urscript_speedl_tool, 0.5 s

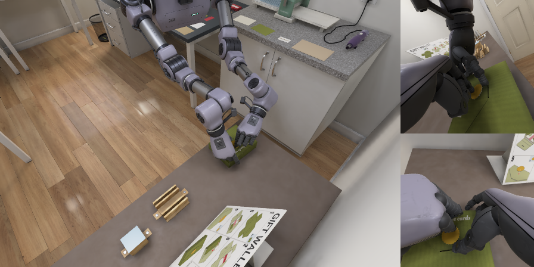R 114 727 487, 31 88 35, 23 29 -93, 54, tips 15 0 125, 25 93 126, 5 44 74, -11 40 66, -27 38 59. L 137 716 511, -24 91 -33, 48 41 78, 0, tips 21 -44 80, 20 -47 124, 5 -44 75, -11 -40 66, -27 -37 60. Base. Camera 765, -1 78 63, 100 2 0

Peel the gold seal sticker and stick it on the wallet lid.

speedl(in_tool([-0.036, -0.003, -0.085, -0.06, 0.03, -0.02]), a=5) # right
rq_move(96) # right
set_thumb([0.000, -0.004, 0.000]) # right
set_index([0.001, 0.004, 0.000]) # right
set_middle([0.000, 0.000, 0.000]) # right
set_ring([0.000, 0.000, 0.000]) # right
set_little([0.000, 0.000, 0.000]) # right
speedl(in_tool([0.000, 0.000, 0.000, 0.00, 0.00, 0.00]), a=5) # left
rq_move(255) # left
set_thumb([0.000, 0.000, 0.000]) # left
set_index([0.000, -0.002, 0.001]) # left
set_middle([0.000, 0.000, 0.000]) # left
set_ring([0.000, 0.000, 0.000]) # left
set_little([0.000, 0.000, 0.000]) # left
set_base([0.000, 0.000, 0.000])
